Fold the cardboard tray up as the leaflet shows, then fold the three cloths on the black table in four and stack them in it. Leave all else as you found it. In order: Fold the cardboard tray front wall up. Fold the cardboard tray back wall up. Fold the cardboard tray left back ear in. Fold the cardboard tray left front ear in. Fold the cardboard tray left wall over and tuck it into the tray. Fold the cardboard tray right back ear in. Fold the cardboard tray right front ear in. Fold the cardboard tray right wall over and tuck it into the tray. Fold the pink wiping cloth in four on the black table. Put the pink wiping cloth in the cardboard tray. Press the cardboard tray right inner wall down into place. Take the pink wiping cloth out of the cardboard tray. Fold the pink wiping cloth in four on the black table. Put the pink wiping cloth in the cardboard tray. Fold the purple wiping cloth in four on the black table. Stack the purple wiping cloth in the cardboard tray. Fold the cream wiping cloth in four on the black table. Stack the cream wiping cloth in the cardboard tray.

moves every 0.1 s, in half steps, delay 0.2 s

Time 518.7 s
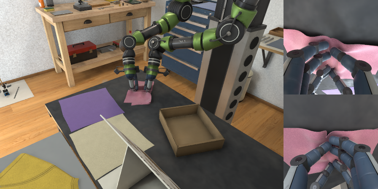C535 R487651478518598506507493600000t500494645i512505646m488504647e547563535 L505650477483598508493507400000t500507645i512488646m488494647e584561449

hold
hold
R503508501
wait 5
R503504501t500513493i500492496m500487494 Lt500487494i500511496m500512495
R503500501t500520488i500486493m500481490 L504504499t500480489i500517493m500518491
R501496502t500521487i500485492m500480489 L504498499t500478487i500518492m500519490
R500490500i500486493 L504494499
R500484500 L502488499
R502480499t500520488 L504484499t500484491
R502478499503500501500t500515492i500490495m500486493 L502478499502500499500t500487492i500511495
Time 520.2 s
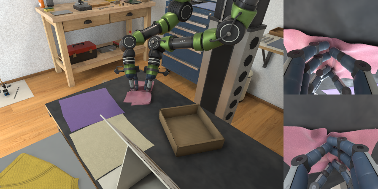C535 R487650478518598506507493600000t500495644i512501644m488502646e547564535 L505650476483598508493507400000t500501642i512493645m488498646e584562448

R502476499504500501500t500512494i500492496m500488494 L502476499504500501500
R504476499506500500500t500515492i500491495m500486493 L502474499506500500500
R502472499t500517490i500489494m500484491 L502472499
R502470499506500498500t500518489i500488493m500486491 L502470499506500500500
R502468499506500500500i500488494 L502468499
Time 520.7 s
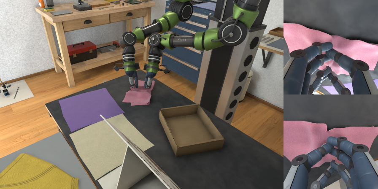C535 R487645478518598508507491599000t500497643i512502644m488500646e548563536 L505646476483598510493509401000t500499641i512495644m488498645e586562447

R502466499506500500500 L501466497506500500500
R502464499506500500500t500512494i500492497m500490495 L501464497t500489494i500509496m500513493
R502460499506500500500t500506498i500497499m500496498 L501462497506500500500t500495497i500504498m500508496
R504462499506500498500t500499501i500502501m500501500 L502462499t500501501i500499501m500503499
R502472499t500498501i500503501m500502500 L502474499504500499500t500505503i500495502m500499501
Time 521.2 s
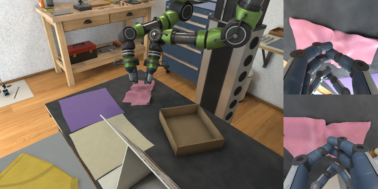C535 R487639478518598512507487599000t500498643i512502644m488501645e548563536 L505639476484598514493513401000t500499641i512495644m488498645e589563445

R502486499i500503501 L502486499t500505502
Rt500499500 Li500497501
Li500499500
hold
R498498501501498502500t500499500 Li500501500m500499500
